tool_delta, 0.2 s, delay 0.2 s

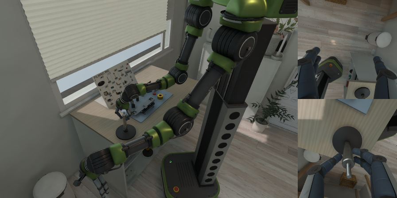R -162 847 906, 2 100 0, 99 -1 -17, 25, tips 0 -21 145, 12 21 147, -12 20 146. L -243 783 405, -9 100 -4, -84 -6 54, 126, tips 0 75 145, 12 -74 147, -12 -74 147. Base. Camera 1803, 1 60 80, 100 -1 0

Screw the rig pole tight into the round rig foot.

R499499500501499450475t500524489i500479492m500481493 L500500500500500500500 B500500500
